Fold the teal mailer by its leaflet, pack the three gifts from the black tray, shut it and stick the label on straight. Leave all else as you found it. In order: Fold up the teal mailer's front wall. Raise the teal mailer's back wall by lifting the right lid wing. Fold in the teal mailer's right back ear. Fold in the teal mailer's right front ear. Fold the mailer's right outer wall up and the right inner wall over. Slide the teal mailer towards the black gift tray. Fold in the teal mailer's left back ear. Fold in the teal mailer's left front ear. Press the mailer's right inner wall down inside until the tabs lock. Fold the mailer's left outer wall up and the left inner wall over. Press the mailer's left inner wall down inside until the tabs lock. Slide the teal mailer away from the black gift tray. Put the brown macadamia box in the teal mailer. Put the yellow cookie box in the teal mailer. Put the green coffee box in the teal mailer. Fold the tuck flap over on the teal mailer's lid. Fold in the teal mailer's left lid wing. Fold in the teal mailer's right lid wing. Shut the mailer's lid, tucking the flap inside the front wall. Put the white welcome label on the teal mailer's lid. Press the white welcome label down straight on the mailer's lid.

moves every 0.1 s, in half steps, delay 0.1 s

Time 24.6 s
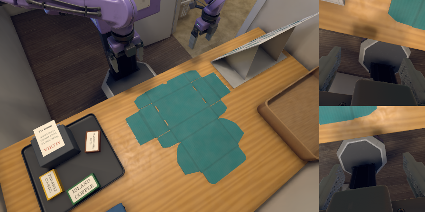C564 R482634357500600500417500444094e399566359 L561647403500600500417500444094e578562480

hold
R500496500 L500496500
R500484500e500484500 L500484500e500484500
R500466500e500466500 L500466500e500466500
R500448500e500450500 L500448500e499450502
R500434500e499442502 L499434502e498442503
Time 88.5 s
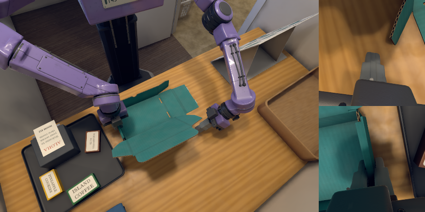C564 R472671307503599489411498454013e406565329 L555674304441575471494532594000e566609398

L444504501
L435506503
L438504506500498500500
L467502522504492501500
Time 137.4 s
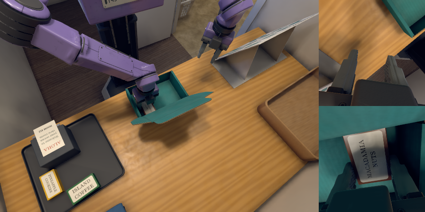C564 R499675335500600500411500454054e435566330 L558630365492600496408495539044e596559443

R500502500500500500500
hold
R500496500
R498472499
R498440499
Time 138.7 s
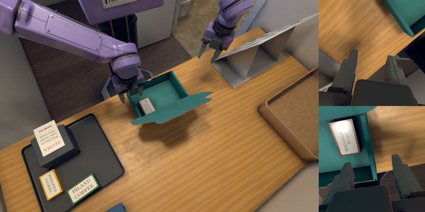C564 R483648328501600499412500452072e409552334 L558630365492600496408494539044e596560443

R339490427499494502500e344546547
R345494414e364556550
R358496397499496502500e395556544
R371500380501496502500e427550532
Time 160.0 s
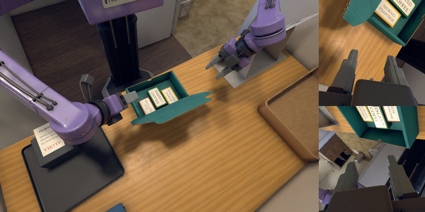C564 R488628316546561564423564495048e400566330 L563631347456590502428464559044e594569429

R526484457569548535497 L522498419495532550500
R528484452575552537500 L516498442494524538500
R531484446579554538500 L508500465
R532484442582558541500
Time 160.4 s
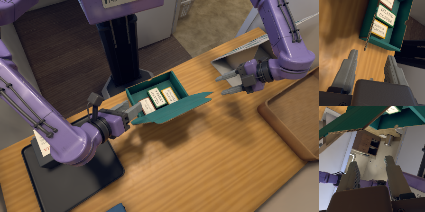C564 R492625309554544571417541537042e409571328 L567631332433573510454448571044e583580408

R534484443584558541500
R535484441584558541500
R534486437584558541497
R531488438579554538500
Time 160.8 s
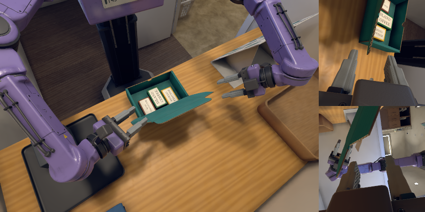C564 R497623300569526568431497572042e415577326 L567631331430571510458447573044e580582404

R527490447566546532500
R518494463546532523500
R509496482525518513500
R504498493
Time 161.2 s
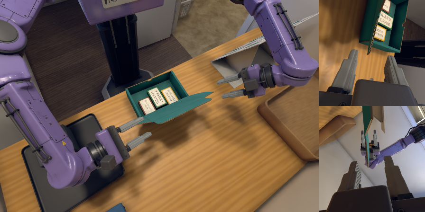C564 R502621291582516556456455578039e416580326 L567631330430571511457447573044e580582404

hold
hold
hold
R510502509498500499497 L485514502503502497492
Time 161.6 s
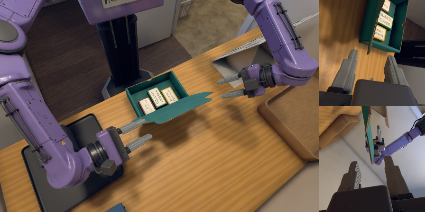C564 R502621290583515554460450577039e416580326 L567631331430571510457447573044e580582404

R522504516 L471530507504504493500
R542508528500500500500 L459542507505506489500
R555510536 L459542507505508489500e503508505
R555510536 L469530506
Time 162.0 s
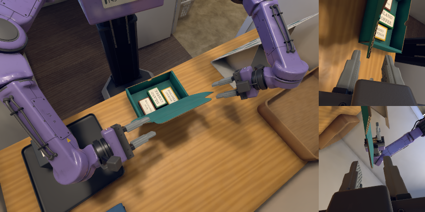C564 R506622292583515553459451577036e417579326 L563635331433573514457447573036e581582405

R546508529 L482518504
R528504518 L494506500501500498500
R514502510502502501464 L498502499501500498464
hold
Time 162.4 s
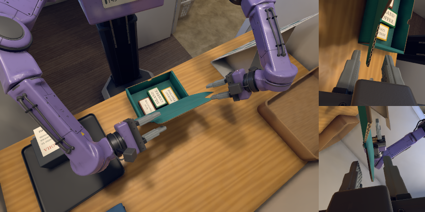C564 R513623297583515554460451577034e420578326 L560639332435575516457447573036e581583405

hold
R500500500500500500500
R500498500496500499500 L500498500498500499500
R499494504482498491500 L504496495492500498500
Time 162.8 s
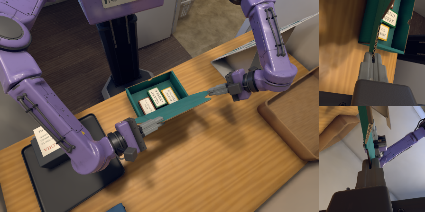C564 R514623297583515553460450577002e420578326 L560639332436575516457448573002e580583405

R496490507463500482500 L508492488485500494500
R495486509451500474500 L509490482480502490500
R493486511446498471500e460486504 L510488478476502489500
R493488511444498470500 L511488476474502489500
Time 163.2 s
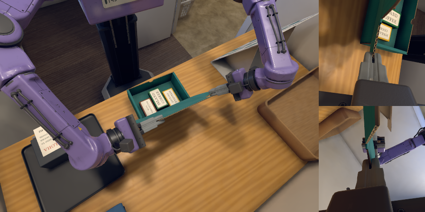C564 R513622298585516549457469585002e417576326 L561638330439578511456455577002e582582406

R493492511441498472500 L511488476474502491500
R493496511441498472500 L511490474474502491500
R493498511441496472500 L511490474474500491500
R494504513441496472500 L513492476474500491500
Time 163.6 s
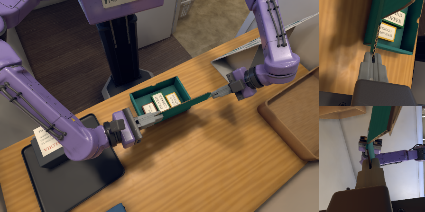C564 R512619299589517543456504589002e410573327 L562636327444583502455468584002e583579408

R494506513441496472500 L513492476474500491500
R494508513442494470500 L513492475472500490500
R493510511442494470500 L513494475472500490500
R493514511442494470500 L510496480479500492500
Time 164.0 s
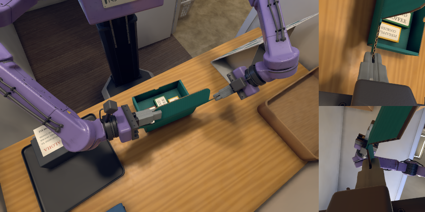C564 R512619301591516537460540582002e403573328 L564635324449586492455482587002e585578411

R493516511443494472500
R494518509443494472500
R494518509443494472500
R496518507443494472500 L503500497
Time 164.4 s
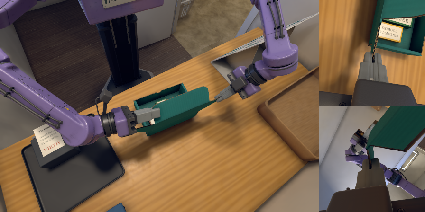C564 R511620302594512532469570564002e399576329 L565635322451586487455489589002e587577412

R496520505443494472500
R497520503443494472500
R497520503443496472500
R498520501443496472500
